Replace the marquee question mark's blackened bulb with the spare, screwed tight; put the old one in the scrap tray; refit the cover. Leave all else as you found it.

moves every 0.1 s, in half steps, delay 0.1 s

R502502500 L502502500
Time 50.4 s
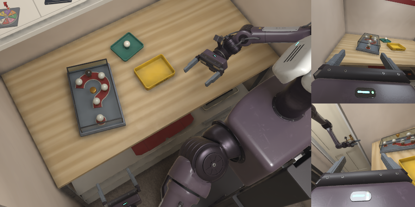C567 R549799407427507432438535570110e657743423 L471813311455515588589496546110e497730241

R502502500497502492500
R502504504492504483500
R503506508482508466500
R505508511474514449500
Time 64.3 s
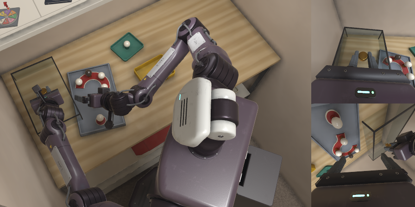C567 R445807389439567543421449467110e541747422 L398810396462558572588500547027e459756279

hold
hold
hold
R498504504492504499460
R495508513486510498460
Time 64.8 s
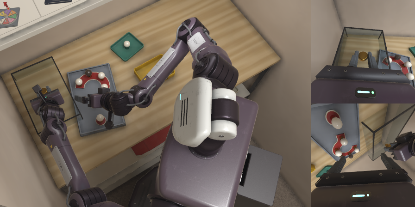C567 R445807388439567543421449467110e541747422 L398810396462558572588500547027e460756278

R496512523481516496460
R495512527477518496500e554558448
R495514531475520497500e547562434
R490514535473524497460e531572414
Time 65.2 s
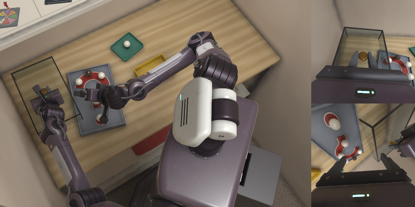C567 R444809393445574539417447483101e553758414 L398810396462558572588500547027e460756279

R489518544469530493460e509584384
R490520551465536490500e479578368
R489524560462544488500e441560370
R487526566460550484500e405536390
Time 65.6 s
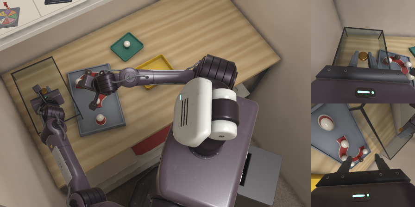C567 R441814404459587529414453520066e551778383 L398810396462558572588500547027e460756279

R485528566460556480500
R483526566463558478500
R483522566467558478500
R485520564471556477500
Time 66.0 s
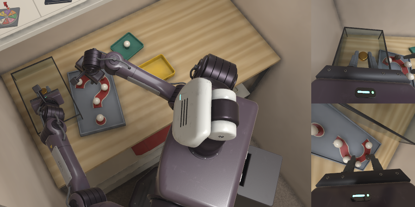C567 R439820417479597515425475561046e532778374 L398810396462558572588500547027e460756279

R488518554479548478500
R493512541488536483500
R497508525495522489500
R499504510
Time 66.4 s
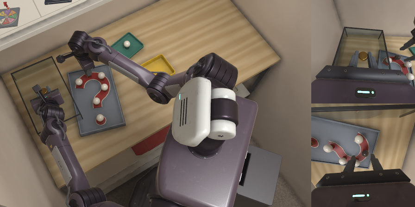C567 R436825429499600500451500587046e513769382 L398810396462558572588500547027e460756278

R500502502500502500500
hold
hold
R502500500
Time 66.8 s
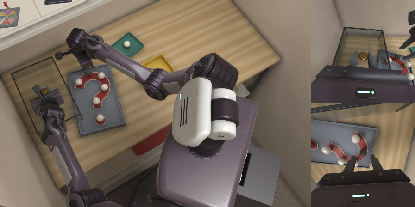C567 R435826430500600499453501588046e512768383 L398810396462558572588500547027e460756278

hold
R504504498
R504518500
R504536500
R504548500
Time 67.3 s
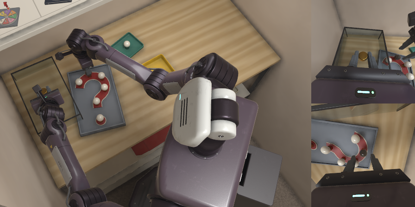C567 R436828430500600500453500588046e513768383 L398810396462558572588500547027e460756278

R504552500
R504546500
R504536500502500500480
R502522498
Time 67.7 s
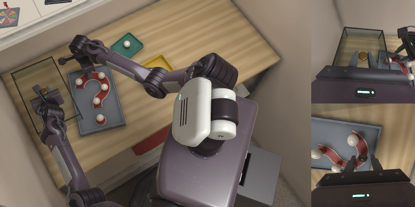C567 R436838431500600499453501588046e512767384 L398810396462558572588500547027e460756278

R502510498500500502500
hold
hold
hold
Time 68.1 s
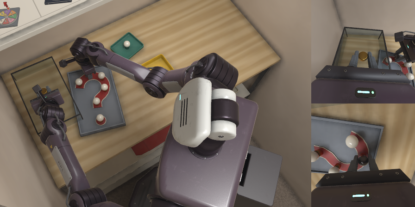C567 R436841431500600500453500588030e512767385 L398810396462558572588500547027e460756278

hold
hold
R502500500500474500500
R502500500500444500500
R502500500500418500500e501490526
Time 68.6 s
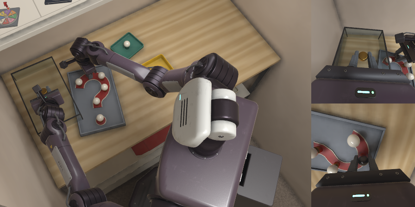C567 R436841431500600500441500581030e512767385 L398810396462558572588500547027e460756278

R502500500500400500500
R502500500500394500500
R502500502500392500500
R500500502502392500500
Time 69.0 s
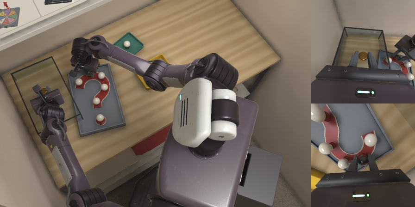C567 R436841430500600500402500520030e512765390 L398810396462558572588500547027e460757278

R500500502502394500500e488468536
R500500502500394500500
R498500500500392500500
R498500500500392500500
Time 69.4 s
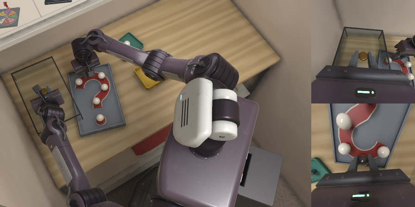C567 R437841430500600500418500442030e510759397 L398810396462558572588500547027e460756279

R498500500500394500500
R498500500500394500500
R498500500500392502500
R498500498500394502500
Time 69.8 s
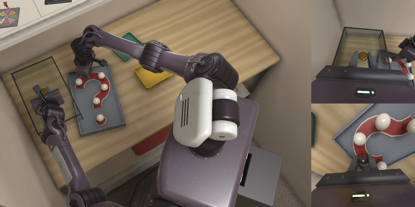C567 R437841431500600500496500400030e507753402 L398810396462558572588500547027e460756279

R498500498500394500500
R498500498500392500500
R498500496500392500500
R498500496500394500500
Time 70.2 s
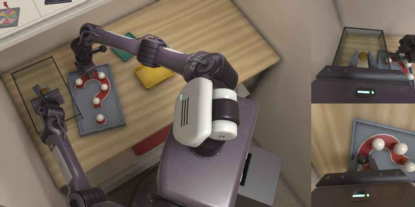C567 R437841431500600500569500428030e504748404 L398810396462558572588500547027e460756279

R498500496498394500500
R498500496500392500500
R500500496500392500500
R500500496500392500500
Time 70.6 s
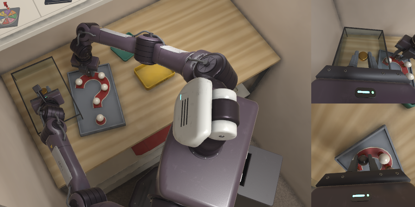C567 R436841431500600500600500490030e502746405 L398810396462558572588500547027e460756279

R500500496500392500500
R502500496500394500500
R502500496500394500500
R502500496500394500500
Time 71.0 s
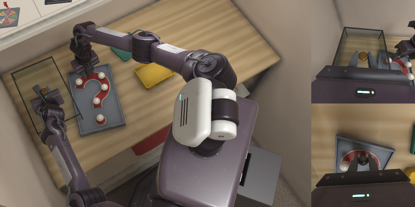C567 R436841431500600500575500566030e500743405 L398810396462558572588500547027e460756278

R502498496500394500500
R502498498500394500500
R504498498500394500500
R504498498500394500500
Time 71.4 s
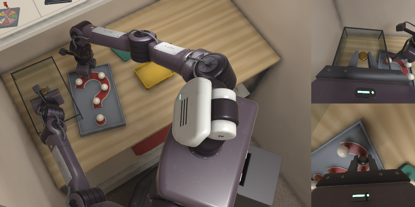C567 R436841431500600500493500600030e498740404 L398810396462558572588500547027e460756278

R504498500500398500510
R504498500500414500500
R502498500500432500500
R502498500500462500500
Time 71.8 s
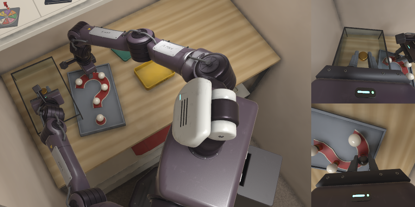C567 R436841431500600500433500574037e497739404 L398810396462558572588500547027e460756278

R504500498
hold
hold
hold
hold
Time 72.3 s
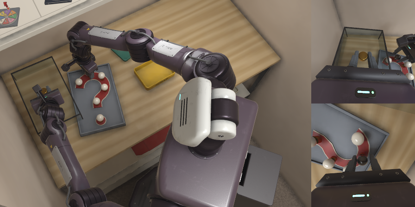C567 R436841431500600500430500571040e496739404 L398810396462558572588500547027e460756278

hold
hold
R506496495
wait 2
R504500496
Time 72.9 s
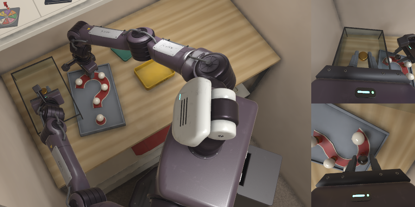C567 R436840431500600500430500571040e498739405 L398810396462558572588500547027e460756278

hold
R504500496500504500500
R504500498500526500500
R504498498500554500500
R504498496500580500500
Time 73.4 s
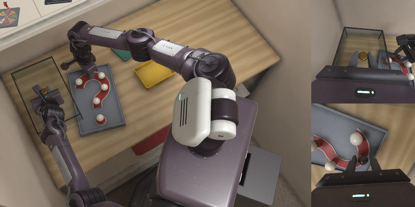C567 R436841431500600500441500580040e497739405 L398810396462558572588500547027e460756278

R504500496500596500500
R504500498502604500500
R504500498502606500500
R504498498500606502500
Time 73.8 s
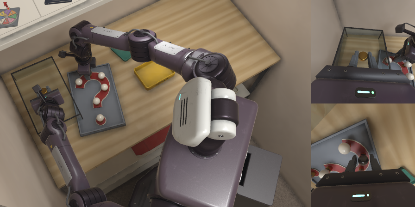C567 R436841431501600500520500598040e498741405 L398810396462558572588500547027e460756278

R502498496500606502500
R504500498500606500500
R504500498500604500500
R504500498502604500500
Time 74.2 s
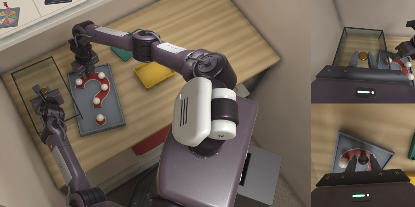C567 R436841431500600499579500561040e500742405 L398810396462558572588500547027e460756278

R502500498502606500500e508516495
R502498496500606500500
R504500496500606500500
R502500498500606500500
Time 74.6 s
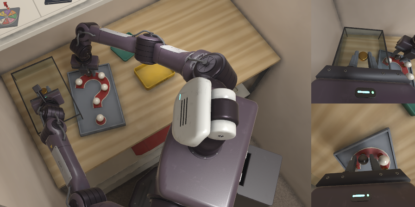C567 R436841431500600500597500475040e503747405 L398810396462558572588500547027e460757278

R502500498500606500500
R504500496500604500500
R504500496502604500500
R502498496502606500500
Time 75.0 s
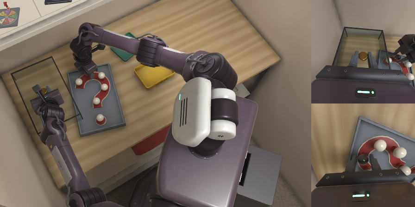C567 R436841431500600500557500418040e505749404 L398810396462558572588500547027e460757278

R502498498500606500500
R504500498500606502500
R502500498500606502500
R502500498500604500500
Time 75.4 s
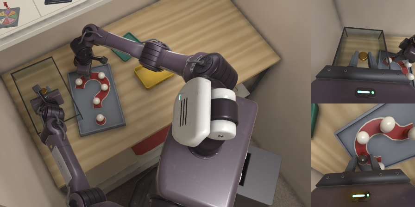C567 R436840431500600500469500405040e509755402 L398810396462558572588500547027e460757278

R502500496500604500500
R504500496500606500500
R502500498500606500500
R502500498502604500500
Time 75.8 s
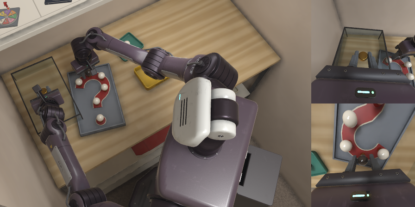C567 R436840431500600500415500448040e510759398 L398810396462558572588500547027e460757278

R502500496502604500500
R502500498500606500500
R502500498500606500500
R502500498502604500500
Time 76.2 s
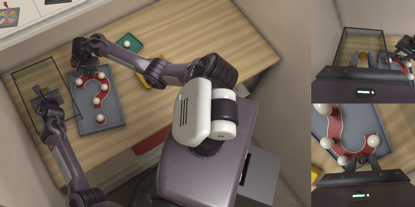C567 R436841431500600499404501526040e512764392 L398810396462558572588500547027e460757278

R502500498502600500486
R502500498502586500500
R502500498502566500500
R502500498502536500500
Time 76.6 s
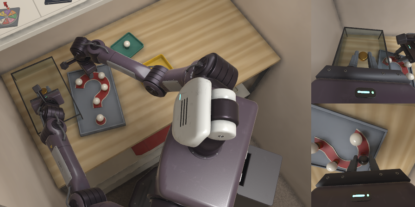C567 R436840431500600499449501586030e512767385 L398810396462558572588500547027e460757278

hold
hold
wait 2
R504500496500472502500
R504500498500442502500
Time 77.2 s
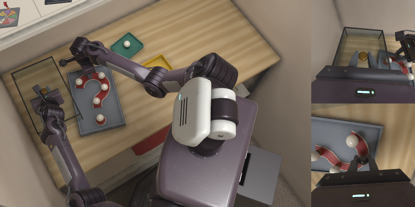C567 R436840431501600500453501588030e512767385 L398810396462558572588500547027e460757278

R504500498500418500500
R502500498502400500500e497486530
R502500498502392500500
R502500498500392500500
